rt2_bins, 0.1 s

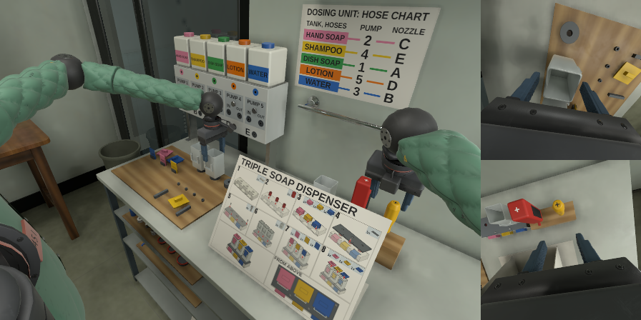R 767 -370 258, 33 1 -94, 1 -100 -1, 57. L 780 266 121, 0 0 -100, -100 -1 0, 79. Base. Camera 163 -458 669, 62 58 -52, 68 -73 0

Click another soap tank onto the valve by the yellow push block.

0 128 128 128 128 128 128 122 128 128 128 128 128 128 72 128 128 128
